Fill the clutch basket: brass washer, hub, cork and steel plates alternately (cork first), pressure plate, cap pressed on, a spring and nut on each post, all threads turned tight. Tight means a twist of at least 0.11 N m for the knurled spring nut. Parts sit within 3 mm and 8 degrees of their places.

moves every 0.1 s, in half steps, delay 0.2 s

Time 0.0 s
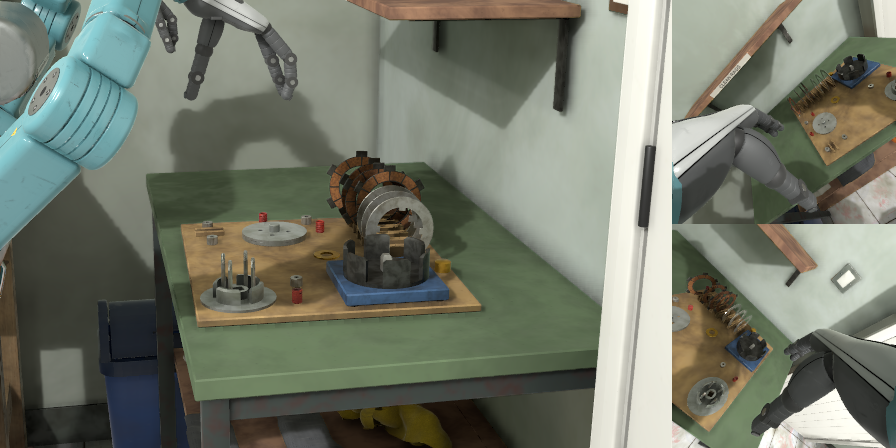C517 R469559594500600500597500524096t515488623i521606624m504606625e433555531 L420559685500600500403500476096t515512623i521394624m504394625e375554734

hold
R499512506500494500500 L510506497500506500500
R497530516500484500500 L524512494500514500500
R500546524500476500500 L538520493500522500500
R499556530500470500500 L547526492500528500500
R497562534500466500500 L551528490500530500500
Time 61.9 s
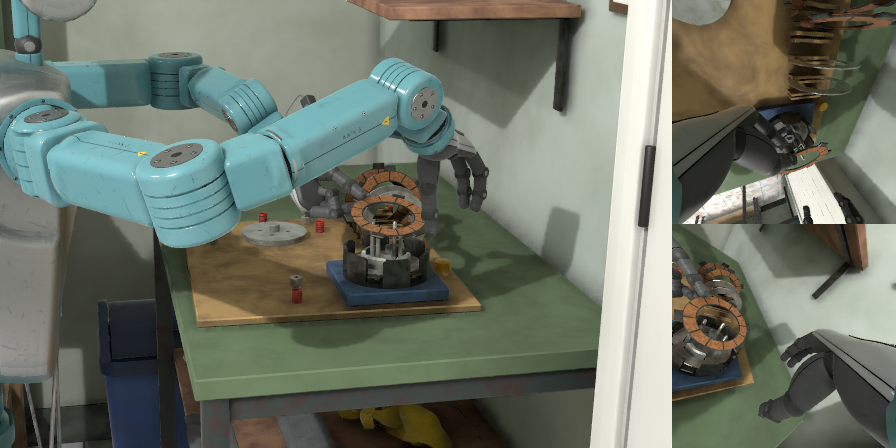C517 R537598592511599513560483578070t515504624i521589625m504589625e461575529 L507605631580503440503400498000t516461624i517447625m506455563e432579718

L500532500486502501500
L500538500496500502500
L500534498502500504500
L500528498504500504500
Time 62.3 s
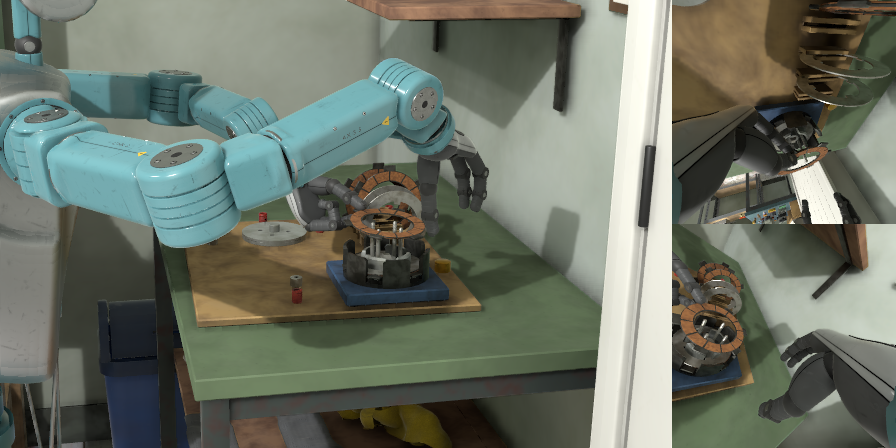C517 R537598592511599513560483578070t515504624i521589625m504589625e461575529 L507610631579495439505401514000t516461624i517447625m506455563e430587721

L500524500506500503500
L500520500506500505500
L500514500504500506500
L500510500502500504500
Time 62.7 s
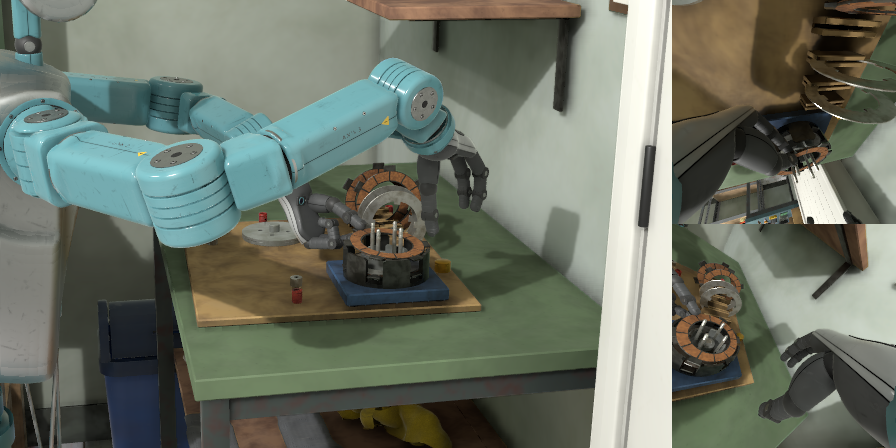C517 R537598592511599513560483578070t515504624i521589625m504589625e461575529 L507617631579499439507401511000t516461624i517447625m506455563e431589720

L500506500502500502500
hold
hold
L500498500t502491497i501507498
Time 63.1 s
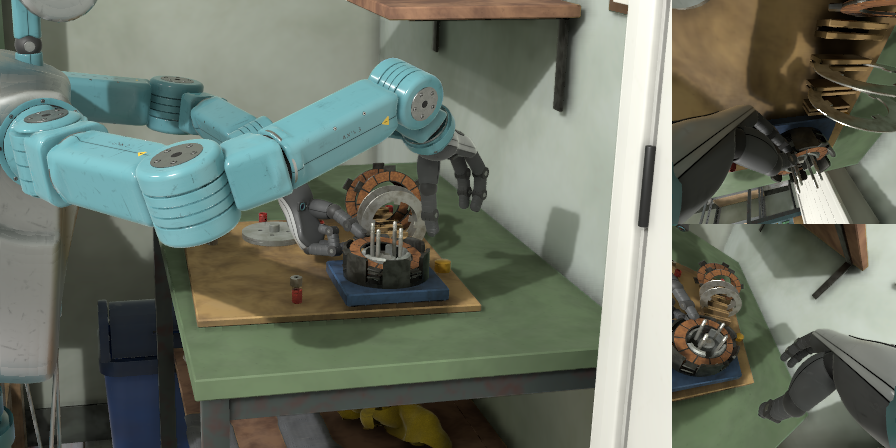C517 R537598592511599513560483578070t515504624i521589625m504589625e461575529 L507620631579503439510401509000t516461624i517447625m506455563e431589719

L500496500t501497499i500502499
L498496502t500501500i500499500
L496498504t500502500
L493500509t500502500i500499500
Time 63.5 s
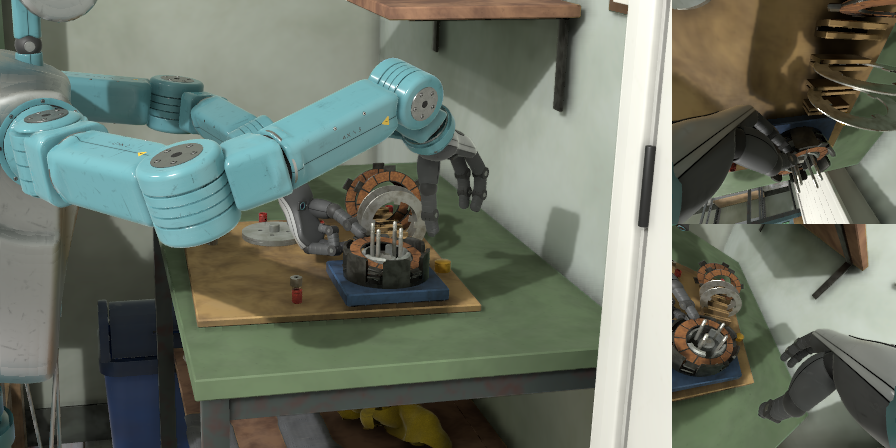C517 R537598592511599513560483578070t515504624i521589625m504589625e461575529 L507619631579503439510401509000t516461624i517446625m506455563e431588718

L489500511i500499500
L487502515
L485500517
L485500515
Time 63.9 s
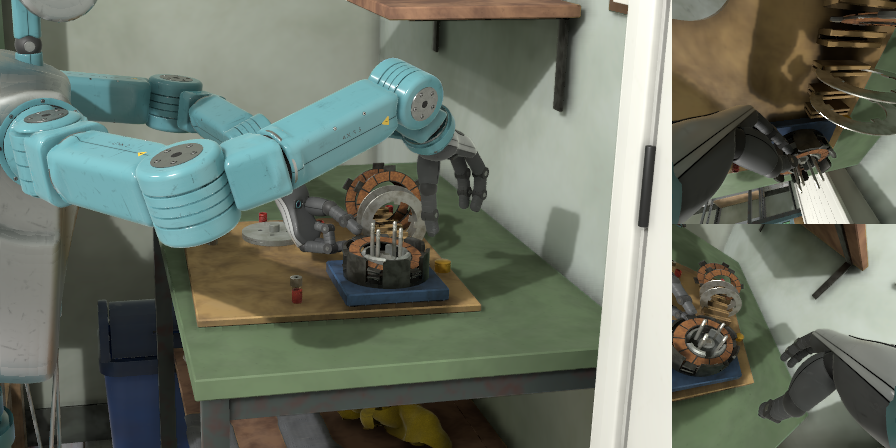C517 R537598592511599513560483578070t515504624i521589625m504589625e461575529 L505619633579503439510401509000t515463624i517444625m506455563e430588721

L487498513i500499500m500500501
L493496509494496504500t500501500i499498500m500501505
L496496504491490509500m500501504
L494496502485484513500m500501507
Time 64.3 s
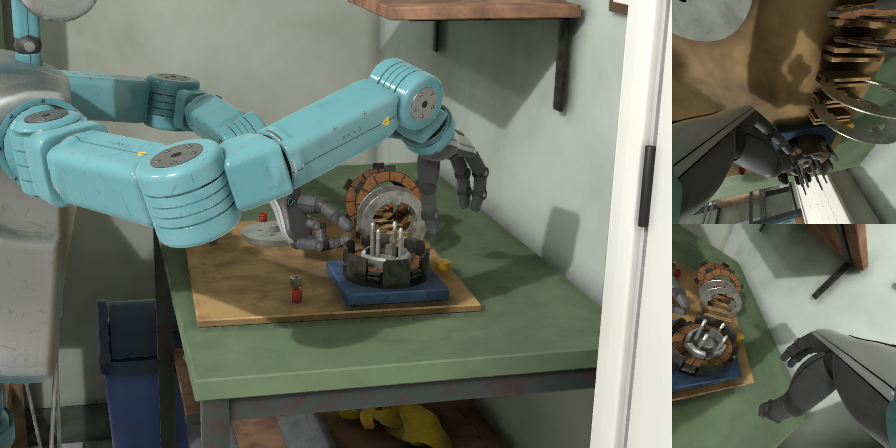C517 R537598592511599513560483578070t515504624i521589625m504589625e461575529 L503619636579503439511401509000t515463624i517444625m506455563e429589725

L492494505479478516500m500499504
L493492507477476518500m500499504
L495492506478476520500m500500502
L497492506480476520500i500499500m500500502
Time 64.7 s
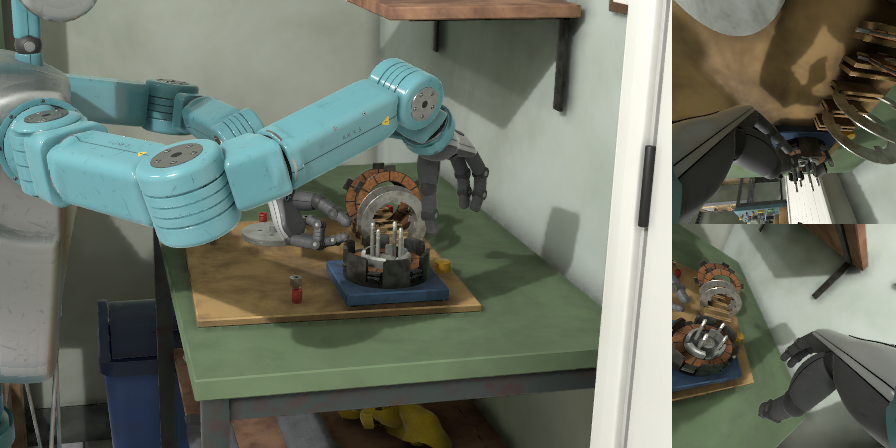C517 R537598592511599513560483578070t515504624i521589625m504589625e461575529 L502618638586505450519405524000t515464624i516442625m506456570e428591725

L499492506479476518500m500500502
L499492506477478518500m500500502
L499494506477478518500
L501492508478476520500m500501501
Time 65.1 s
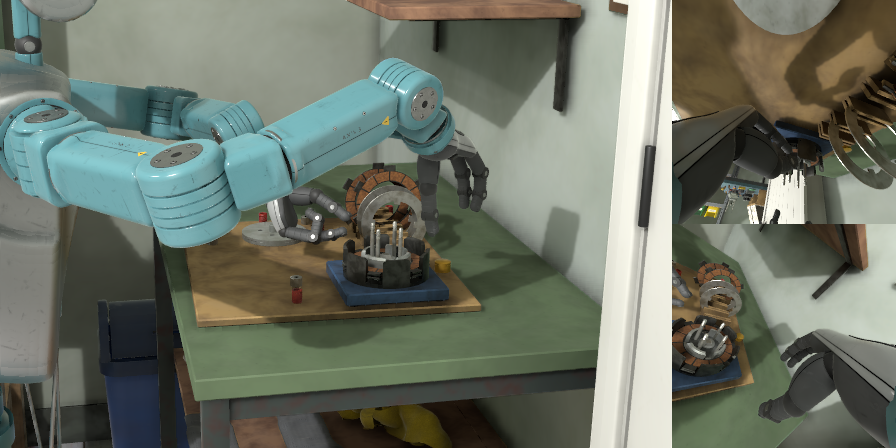C517 R537598592511599513560483578070t515504624i521589625m504589625e461575529 L501616640593511465526413542001t515464624i516442625m506455573e427594725

L501492506478476520500
L501492506479476518500
L501492508479476518500
L503490508477478518500
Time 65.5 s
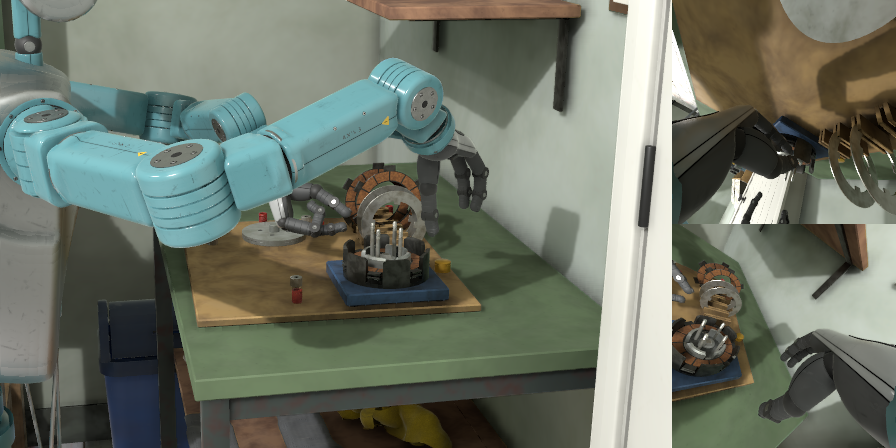C517 R537598592511599513560483578070t515504624i521589625m504589625e461575529 L501615641596519477529424559000t515464624i516441625m506456574e427596724

L505492508477478518500
L505492508479476518500
L503492508480476520500
L503490508478476520500
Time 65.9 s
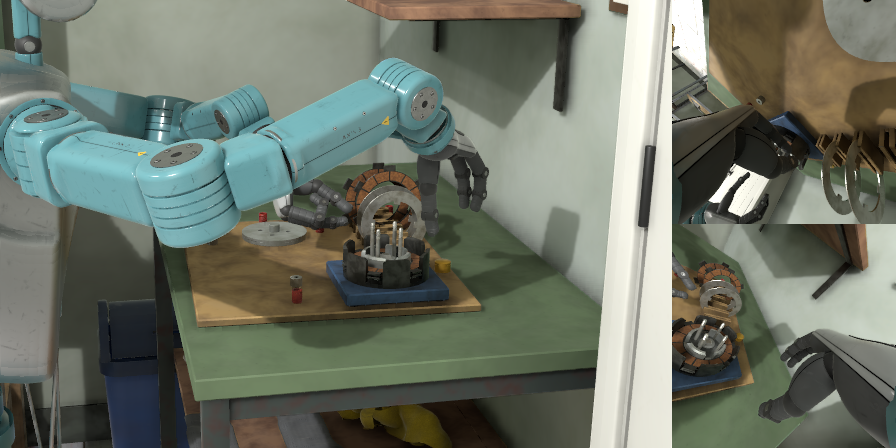C517 R537598592511599513560483578070t515504624i521589625m504589625e461575529 L502614644595531491526441577000t515464624i516441625m507456574e427598723

L505490508477476518500
L507492507479476518500
L507492507479478518500
L505490508477478518500
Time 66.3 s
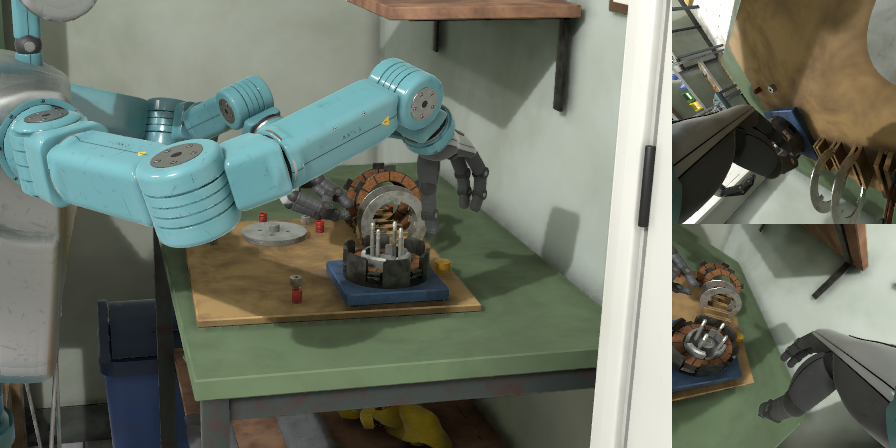C517 R537598592511599513560483578070t515504624i521589625m504589625e461575529 L502612646590544502518458589000t515464624i516441625m507456574e428599721

L505492510477476518500
L507492507479476518500
L507492507480476520500
L507492509478476520500e502486502
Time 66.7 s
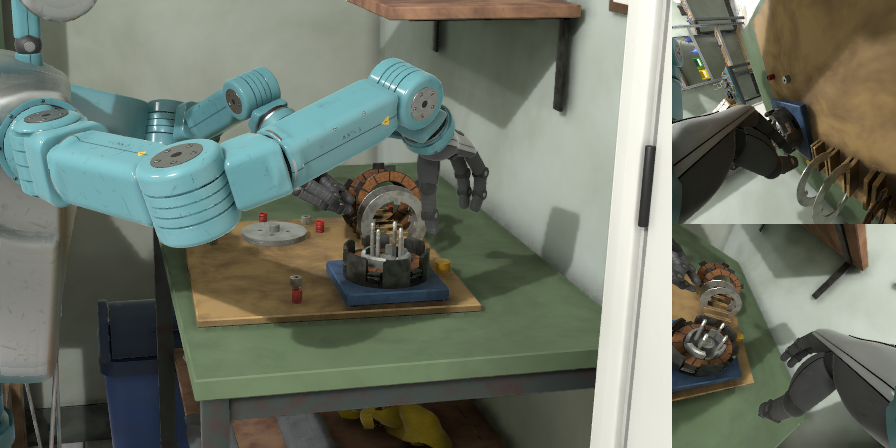C517 R537598592511599513560483578070t515504624i521589625m504589625e461575529 L503611648582557509507475597000t515464624i516441625m507456574e428600720

L507492509477478518500e503482508
L507492511479478518500e502490502
L507492509479478518500e502498496
L506494505483482513500e502494500
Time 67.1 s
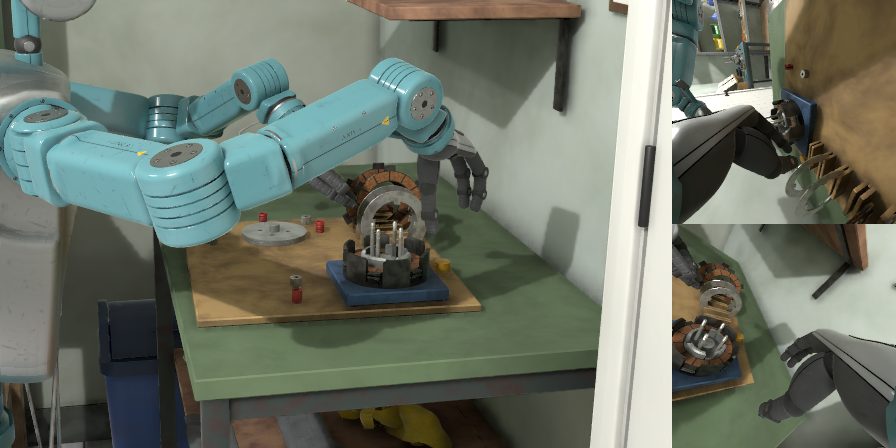C517 R537598592511599513560483578070t515504624i521589625m504589625e461575529 L504610650572568512494489599000t515464624i516441625m507456574e429598719

L502496504491490507500
L502498504496496502500
hold
hold
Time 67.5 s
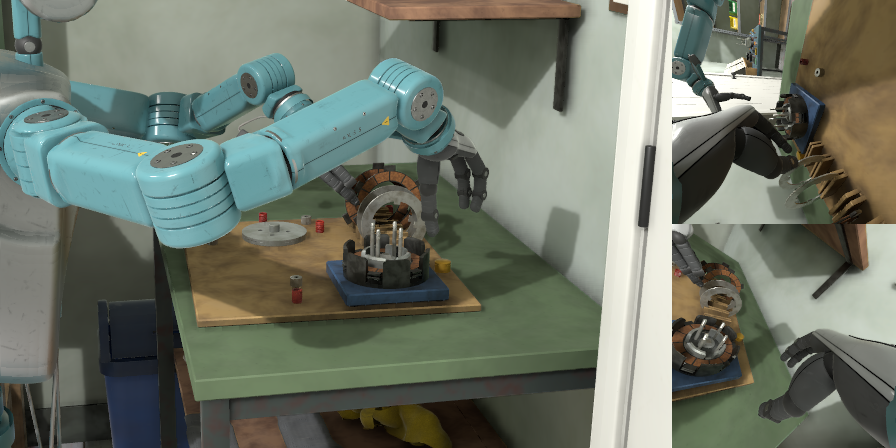C517 R537598592511599513560483578070t515504624i521589625m504589625e461575529 L505609652563577512482500598000t515464624i516441625m507456574e429597719

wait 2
L512508501499500506500t499502500i499498500e506480498
L526514504499500512500e509466493
L528516504499500510500t500502500e509466491
L524516504499500506500e507474493
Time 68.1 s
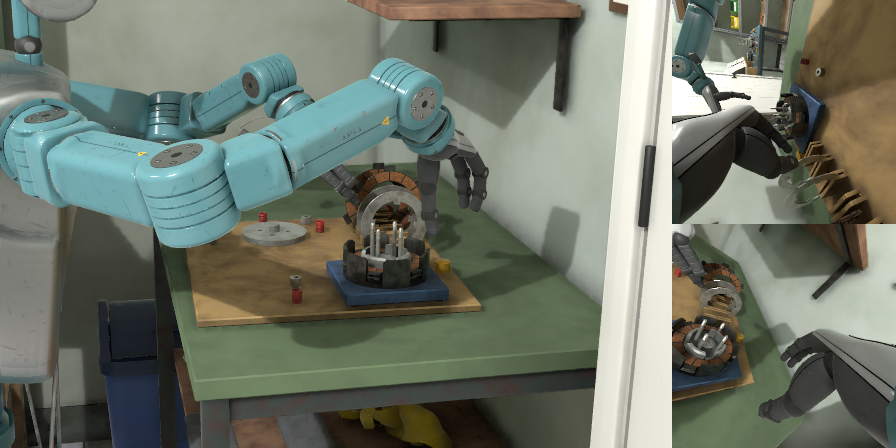C517 R537598592511599513560483578070t515504624i521589625m504589625e461575529 L506609652562578511481500598001t515465624i516441625m507456574e429596719

L518512504e504482498
L512510503e502490500
hold
hold
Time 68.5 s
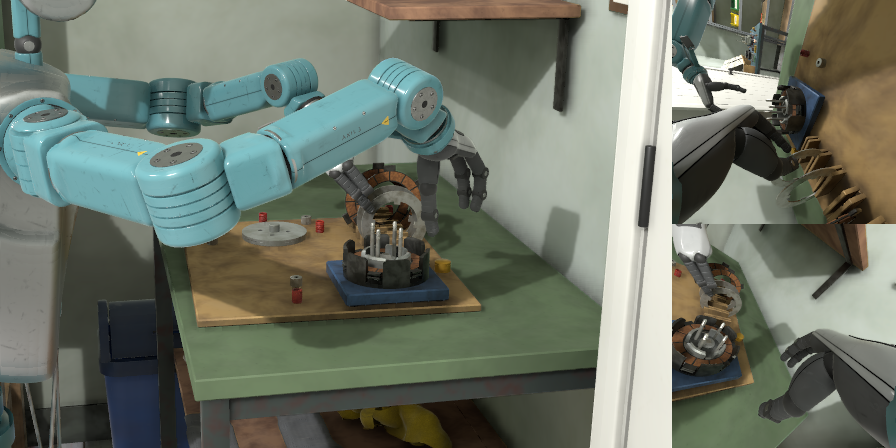C517 R537598592511599513560483578070t515504624i521589625m504589625e461575529 L511613652557581511481500598003t515467624i516440625m507456574e431590718

hold
Lt500495500i501505500
hold
Li501505500
Lt500496500i500505500
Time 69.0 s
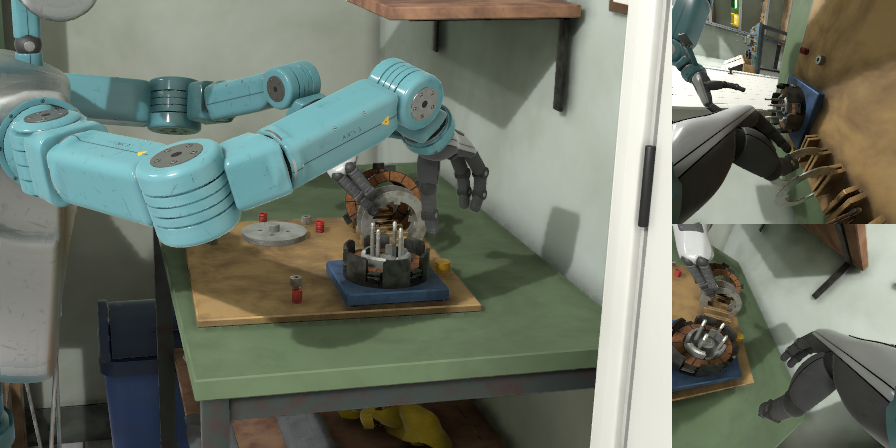C517 R537598592511599513560483578070t515504624i521589625m504589625e461575529 L512613653557581511481500598002t515466624i516441626m507456574e431589718

Lt500496500i500505500
Lt500496500
Lt500499500
Lt500495498i501507497m500500499
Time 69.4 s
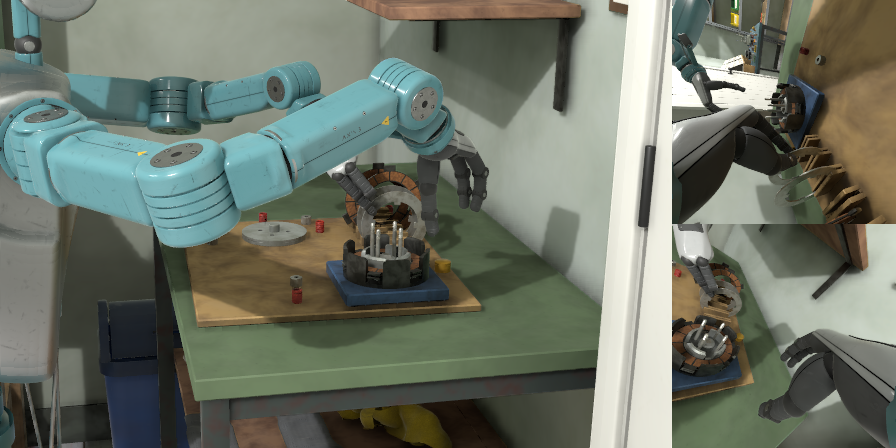C517 R537598592511599513560483578070t515504624i521589625m504589625e461575529 L512613653557581511481500598000t515461624i516446626m506456574e431589718

L500498500t501490496i502511496m500500497
L500490500t501488495i502511495e502486502
L502478500i502511496m500500497e504470502
L504464502t501489496m500500497e502458502
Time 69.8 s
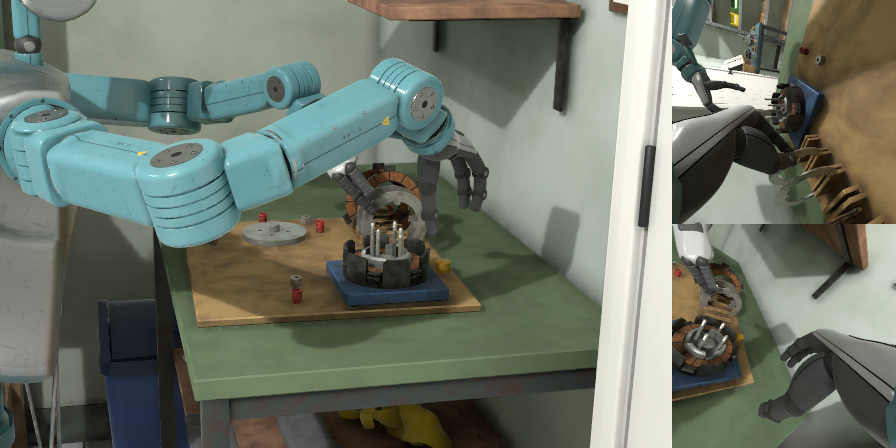C517 R537598592511599513560483578070t515504624i521589625m504589625e461575529 L512613653557581511481500598000t515460624i517448625m507456573e431589718

L502458500500502500500m500500497e502452502
L500460498504504498500m500500497e500452502
L498470498509508493500e498458504
L492480497515516489500m500500497e497468506
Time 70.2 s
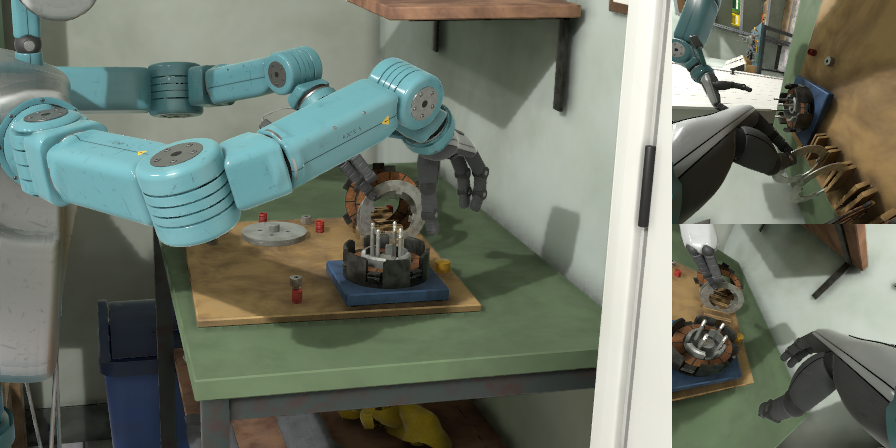C517 R537598592511599513560483578070t515504624i521589625m504589625e461575529 L513607653557581511482500598000t515460624i517448626m507456569e432581718

L487492493519520484500e497482506
L489498489521522482500m500500497
L491500487523524482500
L491502487523524482500
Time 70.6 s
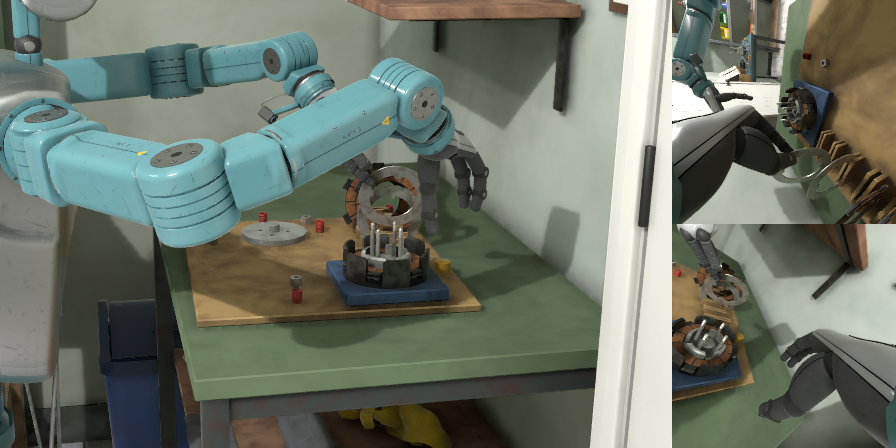C517 R537598592511599513560483578070t515504624i521589625m504589625e461575529 L511602652565575512492491599000t515460624i517448626m507456566e431574719

L491502487522524480500m500499499
L493502487522524480500
L495504486525524482500
L495504486525524482500
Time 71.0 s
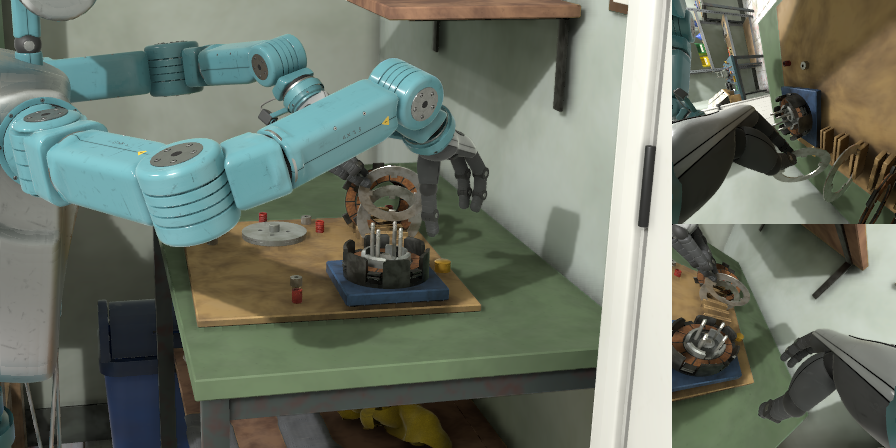C517 R537598592511599513560483578070t515504624i521589625m504589625e461575529 L510602649577563511507474596000t515460624i517448626m507456564e431573719

L495504486523524482500
L495504486523524482500
L497504486523524482500
L497504486522524480500
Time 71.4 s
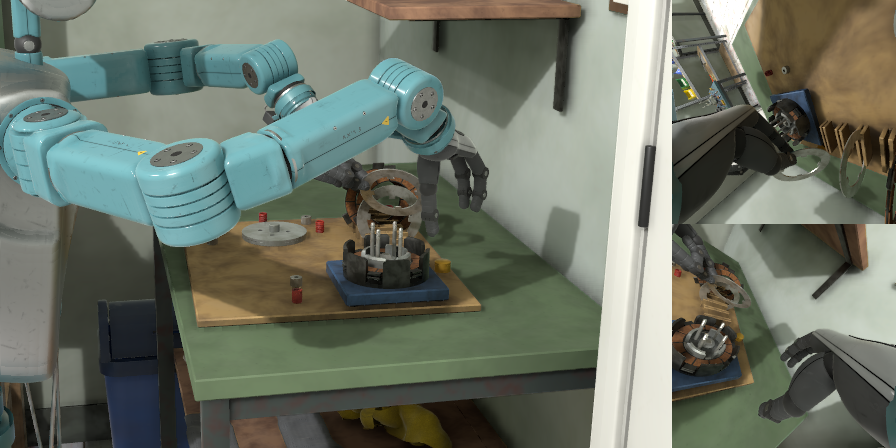C517 R537598592511599513560483578070t515504624i521589625m504589625e461575529 L509602646586550507519456588000t515460624i517448626m507455563e431572719

L497506488522524480500e502488496
L497504488523522482500
L497504488523522482500
L499504488523524482500
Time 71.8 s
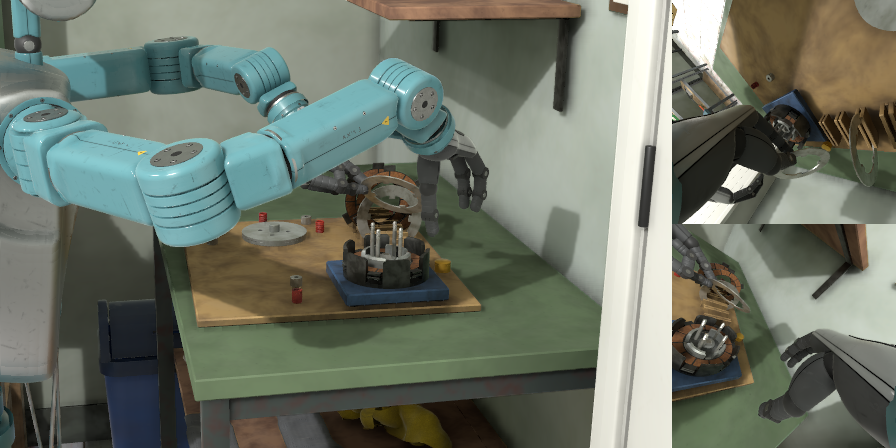C517 R537598592511599513560483578070t515504624i521589625m504589625e461575529 L509603643593536497526439575000t515460624i517448626m507455563e431571718

L499506488523524482500e502508498
L499504488522524480500t503489496
L499504488522524480500
L501504490525524482500
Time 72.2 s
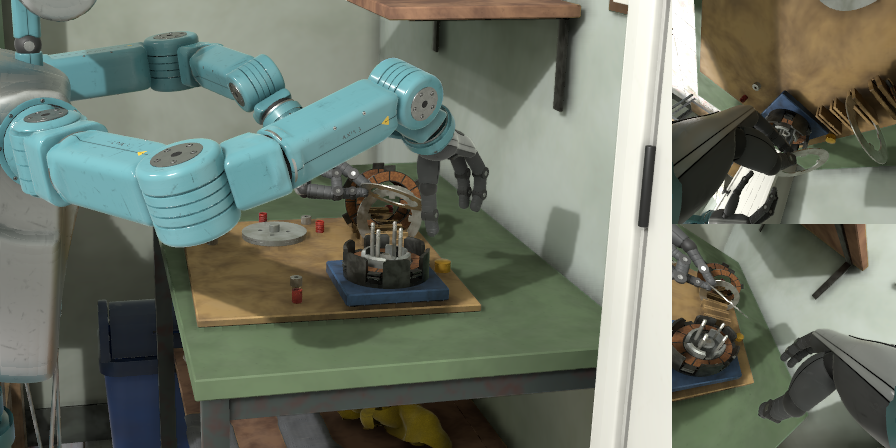C517 R537598592511599513560483578070t515504624i521589625m504589625e461575529 L508603640596525486528424558000t515460624i517448626m507455563e431570717

L499506488523524482500
L501504488523524482500
L501504488522524480500e502514498
L501504488522522480500e502518498
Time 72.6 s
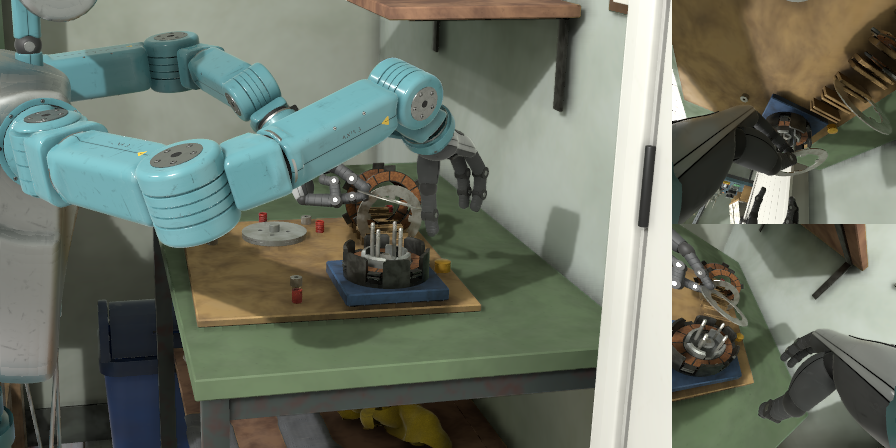C517 R537598592511599513560483578070t515504624i521589625m504589625e461575529 L508604637595516474526412541000t515460624i517448626m507455563e432570717

L501504490523522482500e502506498
L501502490523524482500e502510498
L503502488523524482500e502516498
L503504488522524480500
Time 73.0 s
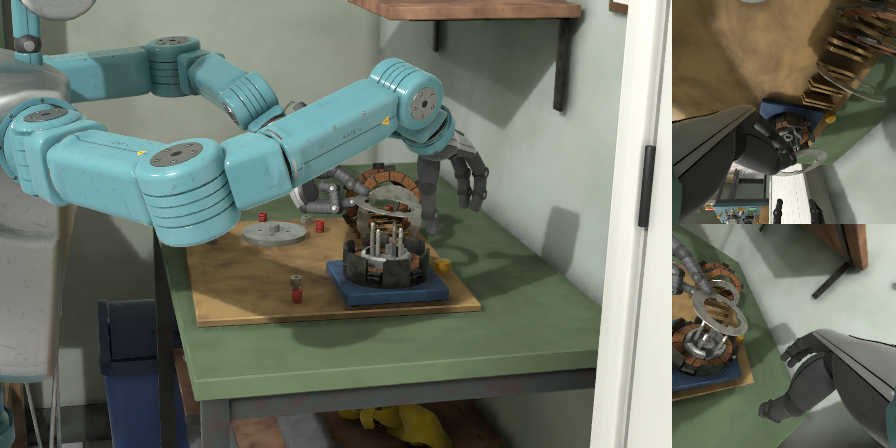C517 R537598592511599513560483578070t515504624i521589625m504589625e461575529 L508605633590507457517403519000t515460624i517448626m507455563e432572716

L501504490521520482500
L501500494513514489500e500504500
L500502498508506495500
L500502500502502498500
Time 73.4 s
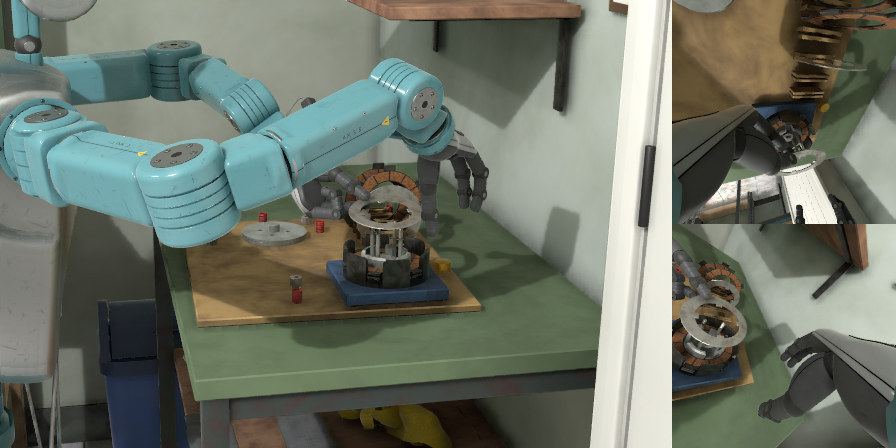C517 R537598592511599513560483578070t515504624i521589625m504589625e461575529 L508605630582503443505400501000t515460624i517448626m507455563e432573715

hold
hold
hold
hold
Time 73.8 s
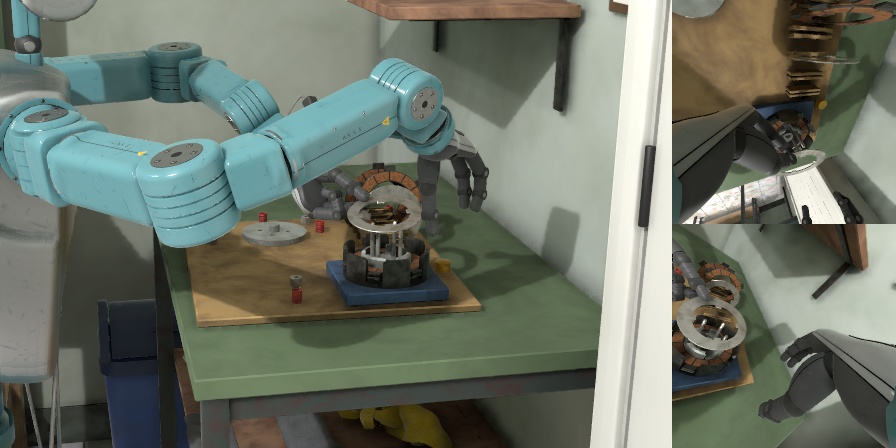C517 R537598592511599513560483578070t515504624i521589625m504589625e461575529 L508605630580503441502400498000t515460624i517448626m507455563e432574715

L500504500492496505500
L500508500485492509500
L500512502483492513500
L500518500483492513500
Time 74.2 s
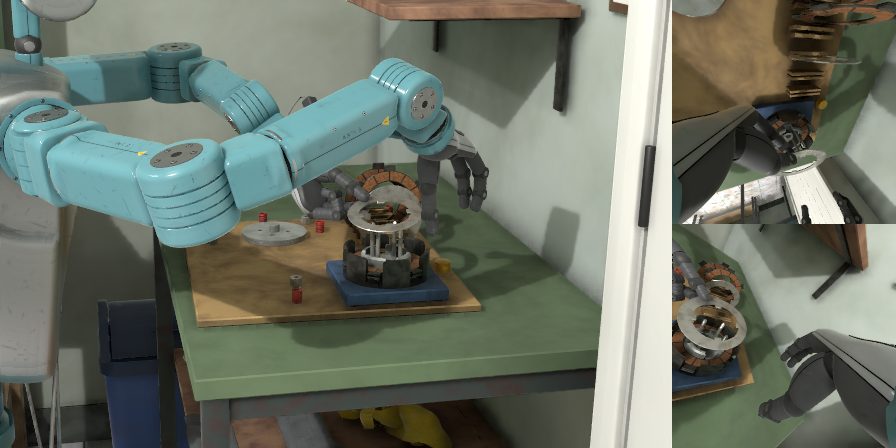C517 R537598592511599513560483578070t515504624i521589625m504589625e461575529 L508606630581503441503400500000t515460624i517448626m507455563e432575715

L500528500489494509500
L500536500
L500534500500500504500
L500530500502500504500
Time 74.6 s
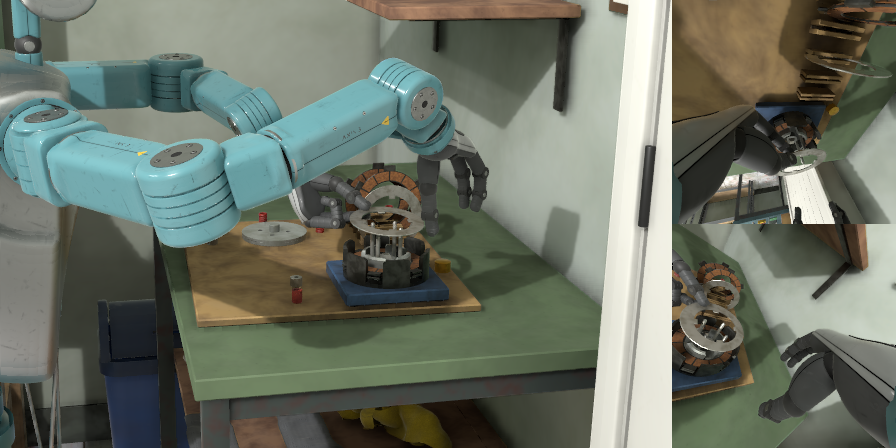C517 R537598592511599513560483578070t515504624i521589625m504589625e461575529 L509610630584504446512401511000t515460624i517448626m507455563e432579716

L502524500506500503500
L500520498506500503500
L500514498504500504500e501508492
L500512500504500504500e501514494
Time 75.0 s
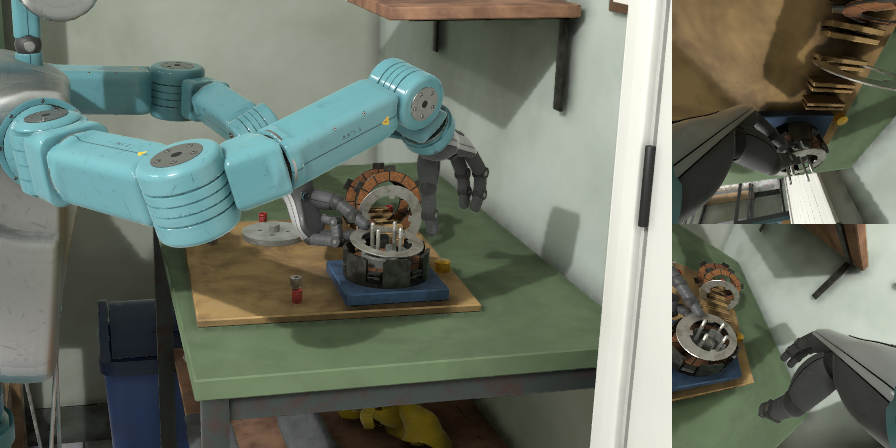C517 R537598592511599513560483578070t515504624i521589625m504589625e461575529 L509617630584507446514401509000t515460624i517448626m507455563e433582715

hold
L500502500
hold
hold
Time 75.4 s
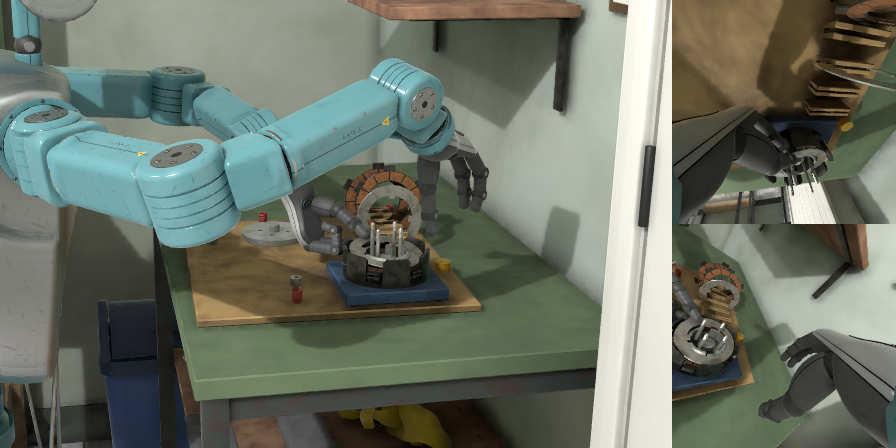C517 R537598592511599513560483578070t515504624i521589625m504589625e461575529 L509619630584511446517402506000t515460624i517448626m507455563e433584714

L500498500t503492497i501508497
L500496500t501497499i500503499
L498496502t500501500i500499500
L496498504t500501500
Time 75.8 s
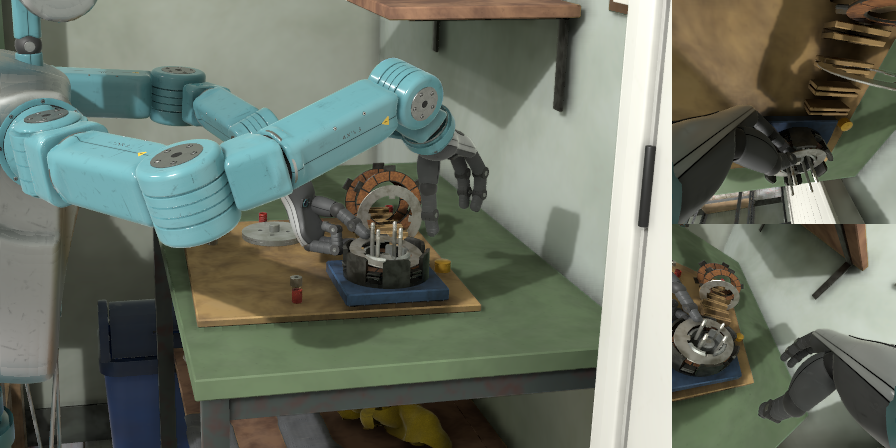C517 R537598592511599513560483578070t515504624i521589625m504589625e461575529 L509619630584511446517402506000t515460624i517448626m507455563e433584713

L493500509t500501500i500498500
L489500513t500502500i500498500
L487502515t500503500i500497500
L485502517t500501500
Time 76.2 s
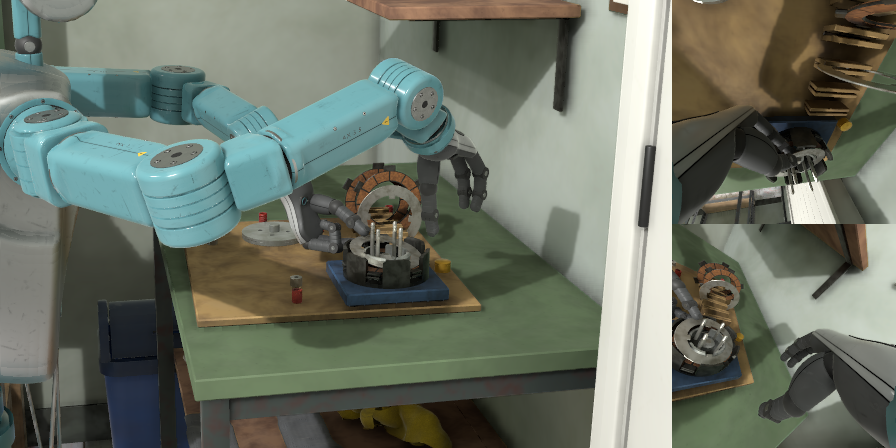C517 R537598592511599513560483578070t515504624i521589625m504589625e461575529 L508619631584511446516402506000t515462624i517446626m507455563e433584715

L485500515
L489496515498498502500i499498500m500501503
L491494511494494504500t500501500m500500504
L491494511491490507500m500503505
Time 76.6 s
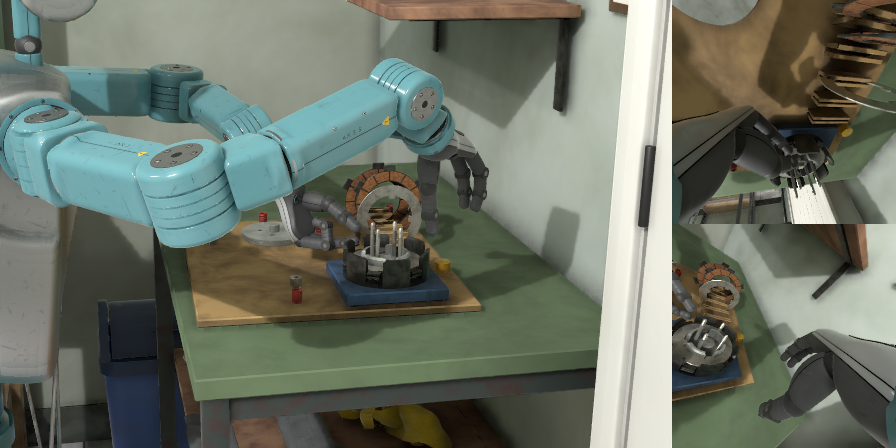C517 R537598592511599513560483578070t515504624i521589625m504589625e461575529 L505619634584511446516402506000t515464624i517443626m507455563e431584719

L491494515483484511500m500501507
L490490519479478516500
L490490523477474518500
L490490523475476518500m500500502
